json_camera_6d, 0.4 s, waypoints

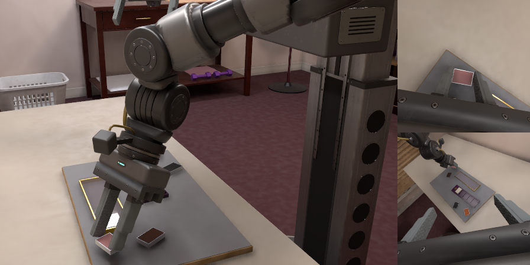R -121 -249 961, -12 87 -48, -98 -2 19, 110. L -133 150 650, -35 94 -1, -71 -26 65, 37. Camera 427, 1 -93 -37
{"right": {"position": [-0.121, -0.249, 0.961], "rotation": [-0.155, -0.497, -0.854, -0.981, -0.025, 0.192], "gripper": 0.110}, "left": {"position": [-0.133, 0.150, 0.650], "rotation": [-0.608, -0.234, -0.759, -0.713, -0.260, 0.651], "gripper": 0.037}}

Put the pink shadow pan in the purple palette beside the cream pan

{"right": {"position": [-0.120, -0.250, 0.962], "rotation": [-0.155, -0.497, -0.854, -0.981, -0.025, 0.192], "gripper": 0.110}, "left": {"position": [-0.130, 0.106, 0.693], "rotation": [-0.822, -0.357, -0.443, -0.324, -0.347, 0.880], "gripper": 0.026}}
